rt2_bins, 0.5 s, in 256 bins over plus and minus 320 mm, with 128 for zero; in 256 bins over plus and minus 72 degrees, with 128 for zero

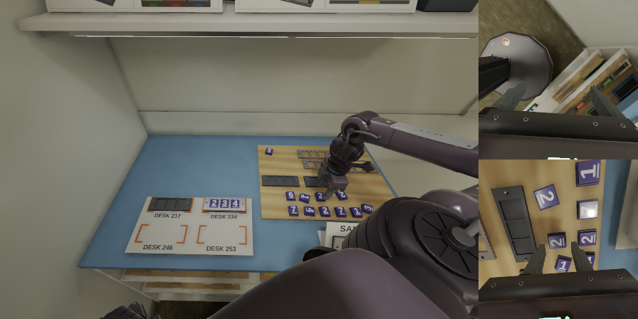R 275 -531 58, 0 0 -100, -80 60 0, 44. L 240 121 30, 7 10 -99, 99 7 7, 110. Base. Head -34 46. Camera 118 -48 641, 57 -39 -72, -57 -82 0

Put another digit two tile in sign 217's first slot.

0 129 128 122 128 128 129 153 128 128 128 128 128 128 0 128 128 128 128 128
